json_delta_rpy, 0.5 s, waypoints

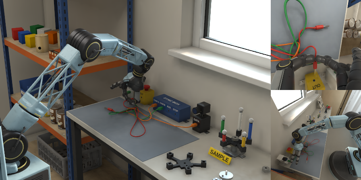R 833 108 786, -5 38 -92, 13 92 37, 0, tips 0 -15 158, 30 116 164, 0 8 161, -30 114 166. Camera -642 -1431 1688, 66 66 -37, 71 -71 0

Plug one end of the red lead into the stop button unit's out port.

{"arm": {"position": {"x": 13.9, "y": -2.7, "z": 0.5}, "rotation": {"roll": 0.0, "pitch": -0.7, "yaw": -1.5}, "thumb": {"thumb_x": 0.0, "thumb_y": 3.0, "thumb_z": -1.7}, "index": {"index_x": 0.0, "index_y": -0.2, "index_z": 0.2}, "middle": {"middle_x": 0.0, "middle_y": -5.6, "middle_z": -3.4}, "ring": {"ring_x": 0.0, "ring_y": 5.6, "ring_z": -5.0}}}
